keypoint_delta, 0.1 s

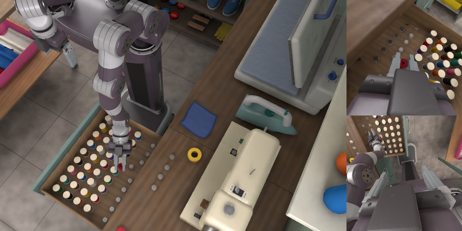R -371 803 594, 0 100 0, -89 0 46, 94. L -227 1270 346, -5 67 -74, -100 -1 6, 23. Camera 2099, 0 91 42, 100 0 0

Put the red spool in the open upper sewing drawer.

R500500500 L500509499510500500491500501
